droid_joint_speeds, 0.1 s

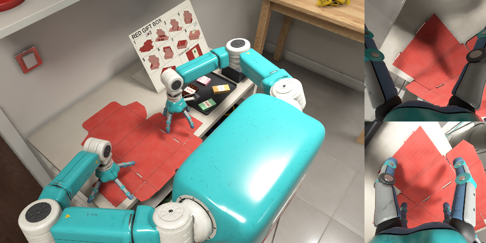R joints 72 45 -72 103 87 -88 -24, 415 -156 932, -11 0 -99, -9 100 1, 126, tips 0 -72 123, 72 0 123, 0 73 123, -73 0 123. L joints 74 56 -82 109 -93 77 66, 410 219 906, -7 0 -100, 100 -2 -7, 126, tips 0 105 99, 104 0 100, 0 -104 100, -104 0 100. Torso joints 483. Base. Camera -148 447 1901, 43 -48 -76, -76 -65 -2

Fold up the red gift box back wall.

[0.11, -0.45, -0.08, 0.11, -0.18, 0.00, -0.06, 0.00, 0.000, 0.000, 0.000, 0.000, 0.000, 0.000, 0.000, 0.000, 0.000, 0.000, 0.000, 0.000, 0.00, -0.02, 0.06, -0.47, 0.03, -0.05, -0.52, 0.00, 0.000, 0.000, 0.000, 0.000, 0.000, 0.000, 0.000, 0.000, 0.000, 0.000, 0.000, 0.000, 0.000, 0.000, 0.000, 0.00]
